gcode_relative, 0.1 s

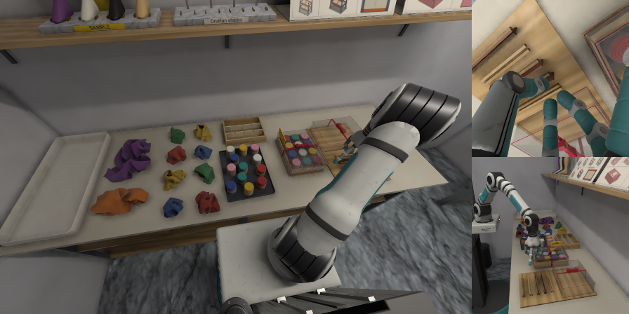R 439 -482 162, 2 -3 -100, 100 1 2, 16, tips 0 -16 146, 113 -37 129, 10 13 147, -9 13 147, -113 -37 129. Base. Camera 14 172 854, 58 -9 -81, -16 -99 0

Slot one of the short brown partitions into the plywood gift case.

G91 G1 X-14.3 Y-19.4 Z0.4 A0.0 B0.0 C0.0 S16.8
